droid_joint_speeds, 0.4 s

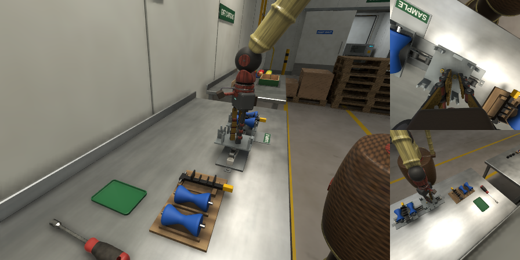R joints -17 11 38 99 1 32 142, 508 147 78, 0 0 -100, -81 59 0, 18. Torso joints 276. Base. Camera 155 702 411, 65 -62 -44, -68 -74 3

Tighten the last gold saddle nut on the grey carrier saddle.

[0.01, -0.01, 0.01, 0.01, 0.00, -0.01, -2.10, 0.86, 0.000, 0.000, 0.000, 0.000]
